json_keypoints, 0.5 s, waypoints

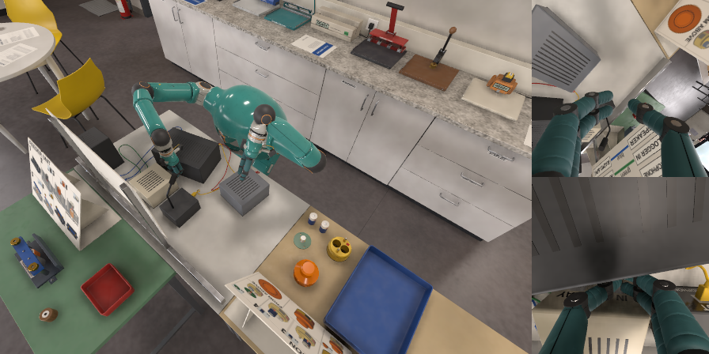R 495 6 924, 0 0 -100, -16 99 0, 0, tips 0 -7 146, 12 7 147, -12 8 147. L 403 378 1159, 47 0 -88, 69 62 37, 20, tips 0 19 146, 12 -18 146, -12 -18 146. Base. Camera 795 806 1931, -46 -37 -81, -66 75 3
{"right": {"points": [494.4, 6.1, 1044.3, 496.1, -3.4, 924.3, 492.9, 16.3, 924.4], "thumb": [0.0, -6.8, 145.5], "index": [11.5, 7.0, 146.7], "middle": [-11.5, 7.6, 147.0]}, "left": {"points": [345.7, 377.8, 1264.6, 416.6, 390.0, 1166.5, 388.6, 365.2, 1151.4], "thumb": [0.0, 19.4, 145.6], "index": [11.5, -18.1, 146.5], "middle": [-11.5, -18.0, 146.1]}, "base": [0.0, 0.0, 0.000]}

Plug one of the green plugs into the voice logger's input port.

{"right": {"points": [514.1, 9.5, 1044.4, 515.6, -0.4, 924.4, 514.1, 19.5, 924.4], "thumb": [0.0, 15.7, 132.0], "index": [11.5, -11.7, 136.7], "middle": [-11.5, -11.2, 137.2]}, "left": {"points": [345.5, 377.5, 1264.9, 416.7, 389.9, 1166.9, 388.2, 364.7, 1151.6], "thumb": [0.0, 19.4, 144.9], "index": [11.5, -18.0, 146.4], "middle": [-11.5, -18.4, 146.2]}, "base": [0.1, -0.2, 0.000]}
